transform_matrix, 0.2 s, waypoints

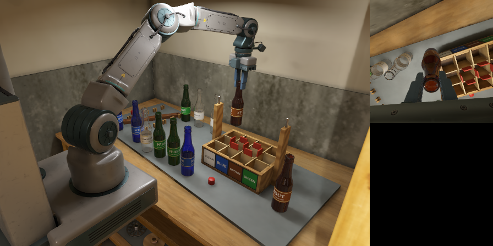R 692 -68 1134, 0 0 -100, -32 -95 0, 27. Base. Camera -243 -594 1477, 67 59 -44, 66 -75 0
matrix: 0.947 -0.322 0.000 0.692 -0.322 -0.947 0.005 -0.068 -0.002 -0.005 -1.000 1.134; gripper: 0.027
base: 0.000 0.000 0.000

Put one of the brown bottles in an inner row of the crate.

matrix: 0.946 -0.323 0.000 0.666 -0.323 -0.946 0.005 -0.123 -0.002 -0.005 -1.000 1.155; gripper: 0.000
